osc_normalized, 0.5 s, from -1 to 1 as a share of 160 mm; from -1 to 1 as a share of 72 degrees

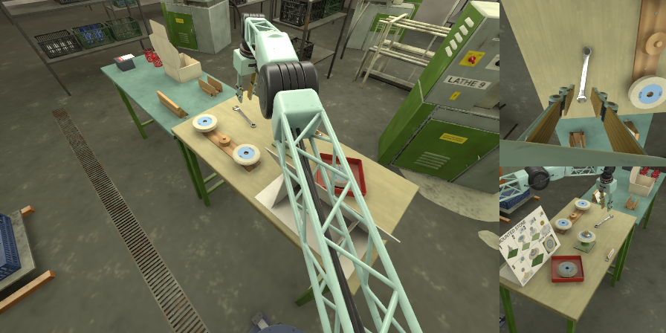R 692 971 141, 6 21 -98, -97 26 0, 45. Camera 34 265 725, 45 45 -77, 71 -70 0

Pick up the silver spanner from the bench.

[0.001, 0.024, -0.354, 0.007, -0.001, 0.015, 0.49]
